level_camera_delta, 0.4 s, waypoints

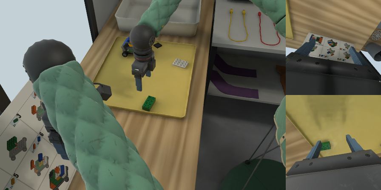R -15 708 751, 0 100 1, 40 -1 92, 79. L -170 493 348, 0 100 0, -20 0 -98, 110. Camera 780, -2 73 69, 100 3 0

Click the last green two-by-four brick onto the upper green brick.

R519520432499502500500 L500500500
